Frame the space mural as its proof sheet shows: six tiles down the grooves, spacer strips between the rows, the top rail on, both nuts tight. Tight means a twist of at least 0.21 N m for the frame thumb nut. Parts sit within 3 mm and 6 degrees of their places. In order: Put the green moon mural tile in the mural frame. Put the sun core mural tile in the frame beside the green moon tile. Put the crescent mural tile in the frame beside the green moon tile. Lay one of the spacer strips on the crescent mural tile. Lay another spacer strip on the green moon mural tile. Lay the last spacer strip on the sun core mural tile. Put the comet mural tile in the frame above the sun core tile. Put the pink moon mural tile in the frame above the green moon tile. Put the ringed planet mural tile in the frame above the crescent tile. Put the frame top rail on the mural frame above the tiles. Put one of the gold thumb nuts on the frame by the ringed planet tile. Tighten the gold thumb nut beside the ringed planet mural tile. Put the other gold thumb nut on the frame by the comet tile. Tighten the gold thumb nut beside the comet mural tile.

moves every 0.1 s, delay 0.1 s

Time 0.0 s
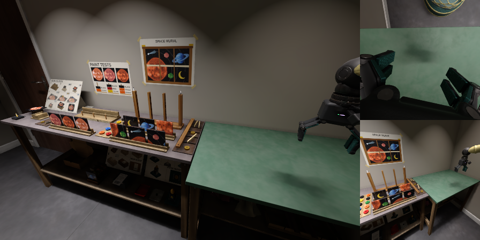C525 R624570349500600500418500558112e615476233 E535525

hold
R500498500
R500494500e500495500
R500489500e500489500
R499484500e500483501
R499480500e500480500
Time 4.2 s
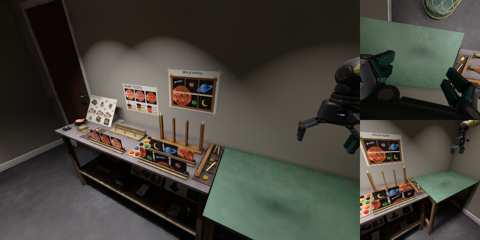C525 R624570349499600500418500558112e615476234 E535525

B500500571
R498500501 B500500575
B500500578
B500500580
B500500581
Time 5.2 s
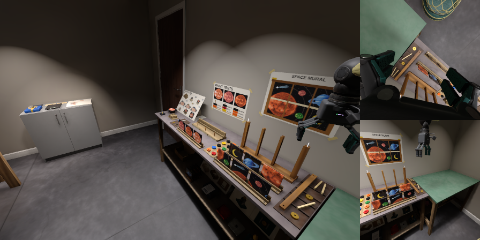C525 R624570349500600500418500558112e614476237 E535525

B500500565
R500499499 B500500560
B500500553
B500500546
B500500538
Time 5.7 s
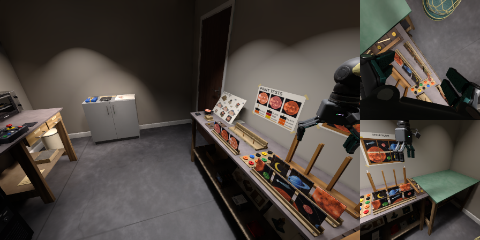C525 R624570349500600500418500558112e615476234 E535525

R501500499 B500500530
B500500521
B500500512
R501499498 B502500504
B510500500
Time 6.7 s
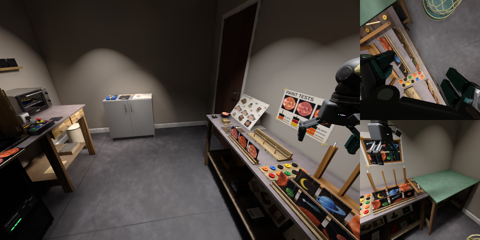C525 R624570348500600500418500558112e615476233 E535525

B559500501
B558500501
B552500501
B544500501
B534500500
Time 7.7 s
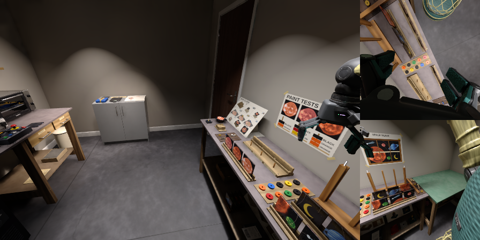C525 R624569349500600500418500558112e615476234 E535525

E471505
E440510
E408515
E379519
E360522
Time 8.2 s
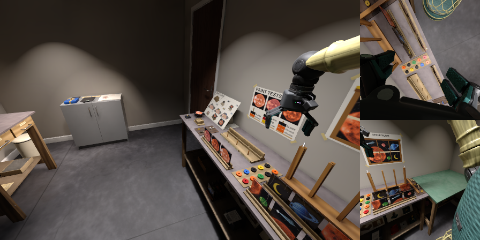C527 R586569377500600500406500534112e609475264 E519528

E350524
E352524
E365522
E387518
E418513
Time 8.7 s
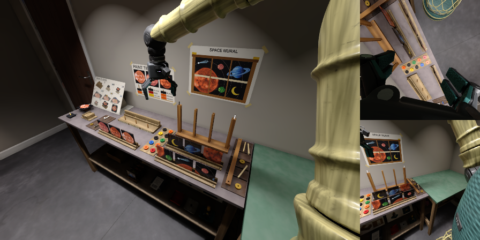C534 R466566397500600500407500464112e557472326 E479534

E453508
hold
hold
hold
hold
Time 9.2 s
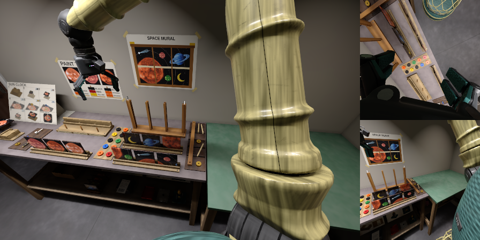C537 R419565380500600500421500439112e527471338 E462537

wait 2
R500509498500508500493
R499517497500515500485
R498520495500518500500
R499520495500518500492
R500520496499518500500
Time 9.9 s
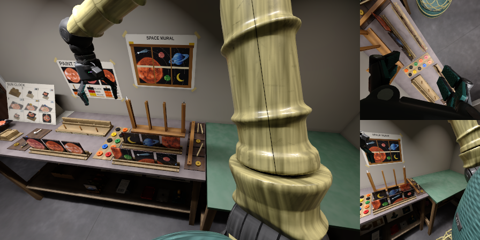C537 R419571379500600500411500454097e523470335 E462537

R500520496499518500492e489499495
R499520496500518501500e489499494
R499520496500518501493e487498492
R499519495500518500500e486498492
R500520496500518500492
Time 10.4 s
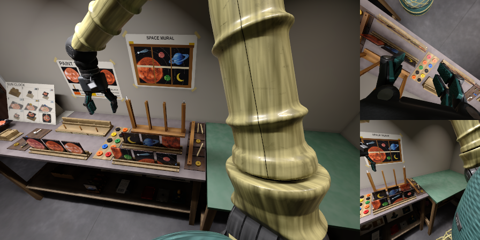C537 R419582377499600499401499488075e516469331 E462537

R499521496500518500500
R499520496500518500492
R499520495500518500500
R499520496500518500493
R499520496500518501500
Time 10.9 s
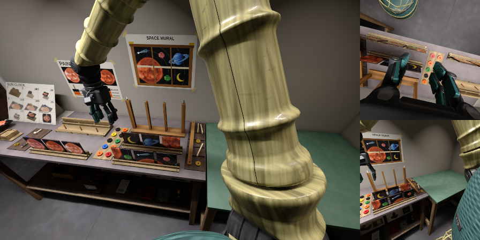C537 R418594375499600499403499523059e507469326 E462537

R500520496500518501492
R500519496500517500500
R500519497500518500492e484504495
R499520497500518500500
R500520498499518500497
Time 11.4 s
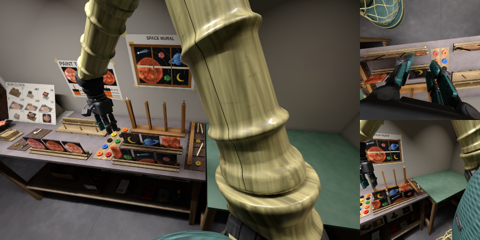C537 R418606373498600499418499557037e495471322 E462537

R500519499499518500500
R499516499500518500500
R500513499500518500500
R500512499500518501500
R500512500500518501500
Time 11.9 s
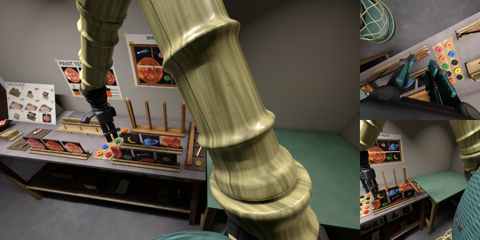C537 R418615372498600499443500582034e486473318 E462537

R500512501500518500500
R500512500500518500500
R500512500500518500500e487505496
R500511501500517500500e488506496
R500512502500518500500e486507495
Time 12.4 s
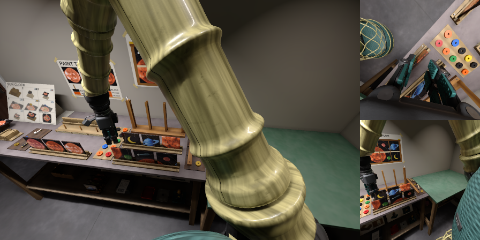C537 R418622372497600499474500597034e478476315 E462537

R500512501500518500500
R500512501500518500500
R501512501500518500500
R501511502500517500500
R500506501500510500500
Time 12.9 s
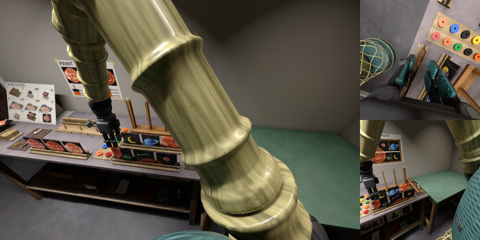C537 R418629373497600500508500600034e470480312 E462537

R500502500500503500500
hold
hold
R500511499501500500500
R501522499501501500500
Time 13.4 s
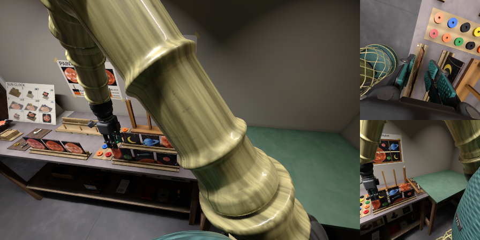C537 R418630374497600500514500599034e468482312 E462537

R501524499
R500518500
R500509500
hold
hold
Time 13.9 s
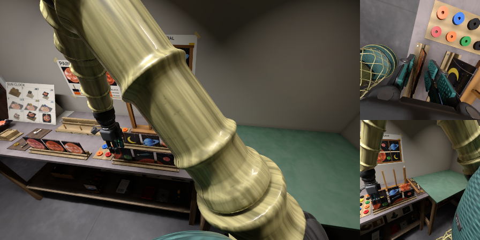C537 R418640373497600501515499599034e465486315 E462537

R500500499500500500466
hold
hold
hold
hold
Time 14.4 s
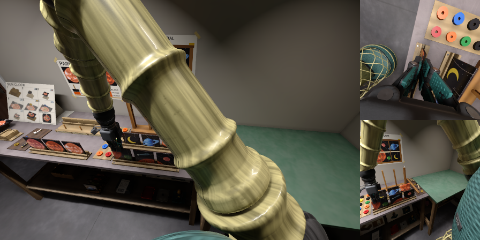C537 R418640373497600501515499599006e465486315 E462537

hold
R500492500
R500477500
R501462500e515480485
R501452499e519477480
R501450500e519477478
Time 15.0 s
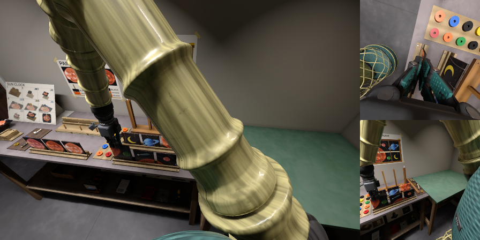C537 R419628373497600501515499599006e471478309 E462537

R501449503e519479479
R505450509e520481484
R513454516e522484492
R520462524e523488502
R524470531e522492510
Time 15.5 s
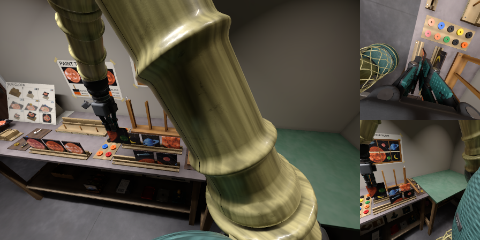C537 R422604377497600501515499599006e480470302 E462537

R527477535e521494515
R529480537e520496517
R529480537e520498517
R530480537e520499517
R530480537e519499517
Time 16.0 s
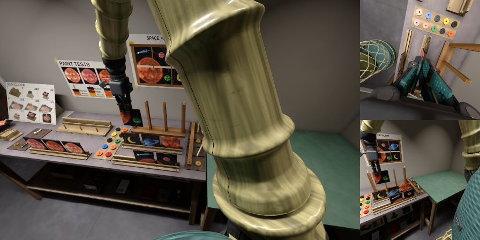C537 R438589398497600501515500599006e495466312 E462537

R529481537e518500518
R528482536e518501518
R528482537e517503519
R525484540e514506522
R521488544e511511527
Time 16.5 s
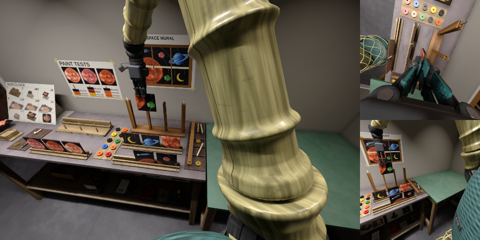C537 R454579419497600501515500599006e505468323 E462537

R515494543
R509499537
R504500524
R501499509
hold
